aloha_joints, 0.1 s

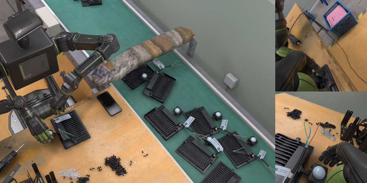R joints 100 52 -92 129 54 -70 97, 471 -112 796, 15 33 -93, 99 -12 12, 59, tips 15 10 124, 21 84 126, 4 84 126, -12 84 122, -28 86 109. L joints 115 34 -104 116 111 -43 -21, 384 -6 799, 18 -1 -98, 7 100 0, 14, tips 15 -26 124, 15 -68 125, 6 -43 72, -10 -40 65, -22 -39 59. Torso joints 161. Camera 1385 -316 2331, -46 39 -80, 58 81 6
[2.010, 0.590, -1.823, 2.019, 1.944, -0.754, -0.369, 0.14, 0.015, -0.026, 0.124, 0.015, -0.068, 0.125, 0.006, -0.043, 0.072, -0.010, -0.040, 0.065, -0.022, -0.039, 0.059, 1.739, 0.911, -1.605, 2.243, 0.946, -1.214, 1.687, 0.61, 0.015, 0.010, 0.124, 0.021, 0.084, 0.126, 0.004, 0.084, 0.126, -0.012, 0.084, 0.122, -0.028, 0.086, 0.109, 0.161]

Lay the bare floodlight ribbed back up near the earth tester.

[2.070, 0.596, -1.784, 1.994, 2.037, -0.814, -0.398, 0.14, 0.015, -0.026, 0.124, 0.015, -0.067, 0.125, 0.006, -0.043, 0.073, -0.010, -0.040, 0.066, -0.022, -0.039, 0.059, 1.826, 0.923, -1.578, 2.227, 1.065, -1.235, 1.636, 0.61, 0.015, 0.010, 0.124, 0.021, 0.084, 0.126, 0.004, 0.084, 0.126, -0.012, 0.084, 0.121, -0.028, 0.086, 0.109, 0.162]
